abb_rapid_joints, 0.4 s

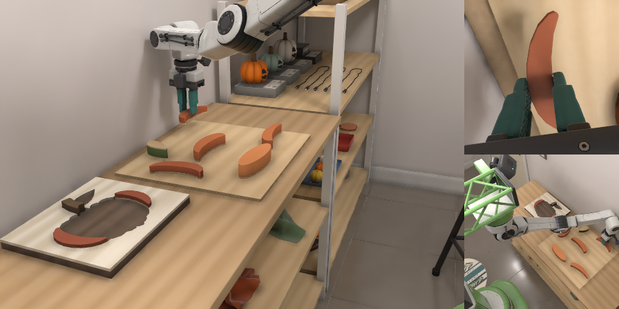R joints 3 50 33 41 -25 -86 -114, 913 -215 83, 1 0 -100, -100 0 -1, 27. Torso joints 536. Base. Camera 106 981 540, 44 -81 -39, -88 -47 -2
MoveAbsJ [3.1,50.1,33.3,40.8,-24.8,-85.8,-114.4], vmax, fine, tool0;
g_MoveTo 26.6;
Set_torso [535.9];
Set_base [0.0,0.0,0.0];

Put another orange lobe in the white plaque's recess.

MoveAbsJ [-17.2,42.1,45.0,63.7,-29.1,-95.5,-93.3], vmax, fine, tool0;
g_MoveTo 0.0;
Set_base [0.0,-0.1,0.0];
